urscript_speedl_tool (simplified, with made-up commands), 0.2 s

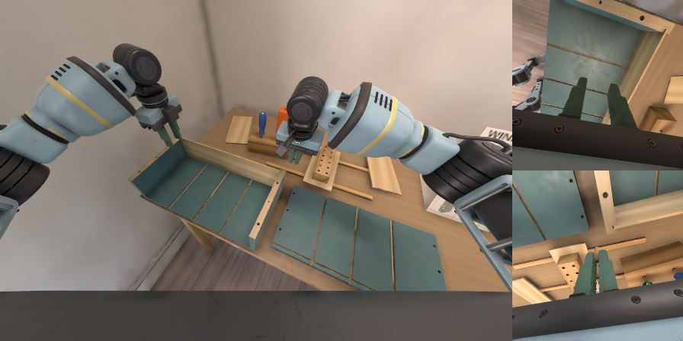R 119 381 365, 7 99 16, -91 0 42, 6. L -259 346 419, 0 100 1, 35 0 94, 30. Base. Head 0 50. Camera 564, 0 77 64, 100 0 0

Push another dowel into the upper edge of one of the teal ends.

right: speedl(in_tool([0.183, 0.082, -0.012, 0.00, 0.00, 0.00]), a=5)
right: rq_move(255)
left: speedl(in_tool([0.000, 0.000, 0.000, 0.00, 0.00, 0.00]), a=5)
left: rq_move(185)
set_base([0.000, 0.000, 0.00])
set_head([0.00, 0.00])
